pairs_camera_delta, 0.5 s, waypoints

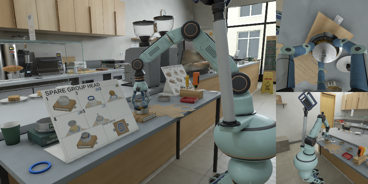R 26 82 1232, 9 99 14, -76 -2 65, 54, tips 0 -28 144, 35 17 146, -34 16 146. Base. Camera 400, -3 -98 -19

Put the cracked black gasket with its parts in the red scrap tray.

position x=+0 y=-8 z=-1 rotation rx=-0.4 ry=-0.4 rz=-0.4 grip=-15 thumb thumb_x=+0 thumb_y=+11 thumb_z=-4 index index_x=-32 index_y=-15 index_z=-14 middle middle_x=+32 middle_y=-15 middle_z=-14 | base forward=+0 left=+0 turn_left=+0.0
